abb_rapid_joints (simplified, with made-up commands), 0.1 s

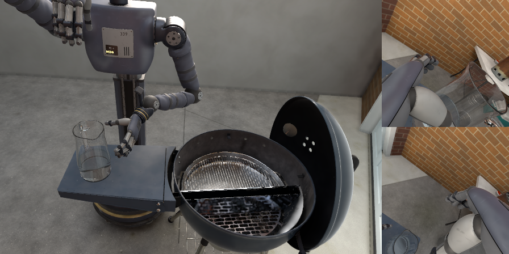R joints 131 21 -84 95 -86 97 -105, 470 -18 1318, 0 0 -100, 100 0 0, 96, tips 15 -12 123, 21 106 124, 4 106 125, -13 107 122, -28 104 102. L joints -9 22 -33 127 -6 -35 104, 436 6 931, 35 -89 -28, -92 -39 8, 96, tips 13 32 111, 21 -127 109, 4 -126 111, -13 -127 108, -29 -121 88. Torso joints 717. Camera 1177 219 1554, -80 9 -60, 4 99 9
T_ROB_R: MoveAbsJ [130.6,21.0,-84.4,95.5,-85.9,96.5,-105.2], v10, fine, tool0;
T_ROB_R: g_MoveTo 96.0;
T_ROB_R: Set_thumb [14.9,-12.0,123.1];
T_ROB_R: Set_index [21.1,105.6,124.2];
T_ROB_R: Set_middle [3.9,106.3,125.3];
T_ROB_R: Set_ring [-12.6,106.7,121.6];
T_ROB_R: Set_little [-28.2,104.3,102.2];
T_ROB_L: MoveAbsJ [-8.7,22.2,-33.4,127.3,-5.9,-34.7,103.6], v10, fine, tool0;
T_ROB_L: g_MoveTo 96.0;
T_ROB_L: Set_thumb [13.3,32.4,110.6];
T_ROB_L: Set_index [21.1,-127.2,108.8];
T_ROB_L: Set_middle [3.9,-126.5,111.3];
T_ROB_L: Set_ring [-12.7,-126.7,108.1];
T_ROB_L: Set_little [-29.4,-121.0,88.3];
Set_torso [717.1];

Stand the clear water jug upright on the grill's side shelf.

T_ROB_R: MoveAbsJ [130.7,21.0,-84.4,95.4,-85.9,96.6,-105.2], v10, fine, tool0;
T_ROB_L: MoveAbsJ [-9.7,28.3,-31.2,132.5,-3.5,-35.8,106.3], v300, fine, tool0;
T_ROB_L: Set_thumb [15.4,33.3,110.1];
T_ROB_L: Set_index [21.1,-126.2,110.0];
T_ROB_L: Set_middle [3.6,-127.0,110.8];
T_ROB_L: Set_ring [-12.7,-126.8,108.1];
T_ROB_L: Set_little [-29.7,-122.8,87.0];
